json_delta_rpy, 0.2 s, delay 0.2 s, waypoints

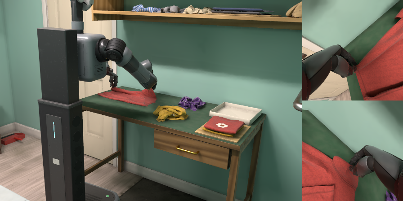R 692 -142 68, 1 0 -100, 100 2 1, 0, tips 17 46 120, 25 60 124, 6 58 123, -13 54 121. L 663 164 50, 1 1 -100, -99 13 -1, 0, tips 18 -43 121, 24 -58 125, 6 -56 123, -13 -51 121. Base. Camera -1280 -1093 637, 86 41 -29, 44 -90 3

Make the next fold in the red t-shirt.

{"right": {"position": {"x": -17.9, "y": 2.4, "z": 20.0}, "thumb": {"thumb_x": 3.0, "thumb_y": 19.3, "thumb_z": -9.4}, "index": {"index_x": -1.0, "index_y": -16.7, "index_z": -6.6}, "middle": {"middle_x": 0.0, "middle_y": -6.9, "middle_z": -3.0}, "ring": {"ring_x": -0.1, "ring_y": -0.1, "ring_z": 0.0}}, "left": {"position": {"x": 7.1, "y": -1.0, "z": 2.0}, "thumb": {"thumb_x": 3.0, "thumb_y": -22.9, "thumb_z": -11.3}, "index": {"index_x": -2.0, "index_y": 18.1, "index_z": -8.2}, "middle": {"middle_x": 0.0, "middle_y": 5.6, "middle_z": -3.0}, "ring": {"ring_x": -0.2, "ring_y": -0.8, "ring_z": 0.0}}}
